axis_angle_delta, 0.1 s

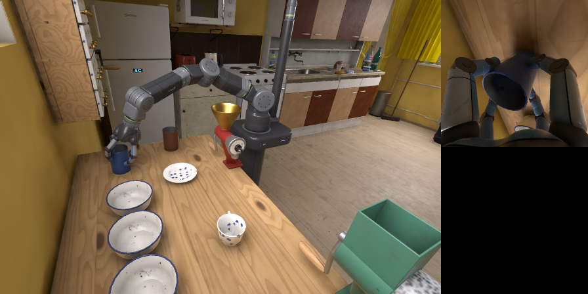R 119 -720 64, -9 -40 -91, 83 48 -29, 69, tips 0 -44 146, 41 -1 146, 0 41 146, -41 1 146. Camera 932 -685 532, -78 39 -49, 43 90 5

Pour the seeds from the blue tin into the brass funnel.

position: 0.0 0.0 1.9; rotation: -0.16 0.08 0.98 0.3; gripper: 5.4; thumb: 0.0 1.4 -0.4; index: -2.3 0.1 -0.7; middle: 0.0 -2.3 -0.7; ring: 2.2 0.0 -0.7
